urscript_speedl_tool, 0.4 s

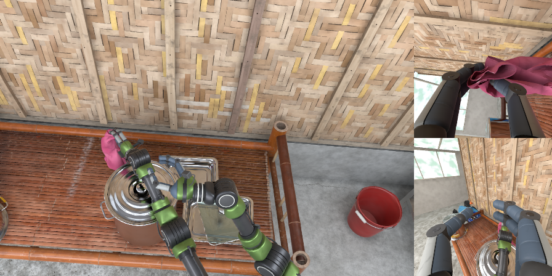R -84 1009 630, -78 -4 62, 62 0 78, 35, tips 0 -27 146, 12 26 147, -12 26 146. L -329 1386 1036, -62 -4 78, -2 100 3, 0, tips 0 6 144, 12 -6 147, -12 -8 148. Camera 1783, 6 80 60, 100 -7 0

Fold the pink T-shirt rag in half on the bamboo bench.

speedl(in_tool([0.000, 0.000, 0.000, 0.00, 0.00, 0.00]), a=5) # right
rq_move(185) # right
set_thumb([0.000, 0.000, 0.000]) # right
set_index([0.000, 0.000, 0.000]) # right
set_middle([0.000, 0.000, 0.000]) # right
speedl(in_tool([-0.138, 0.047, 0.002, -0.16, -0.11, 0.00]), a=5) # left
rq_move(255) # left
set_thumb([0.000, 0.000, 0.000]) # left
set_index([0.000, 0.000, 0.000]) # left
set_middle([0.000, 0.000, 0.000]) # left
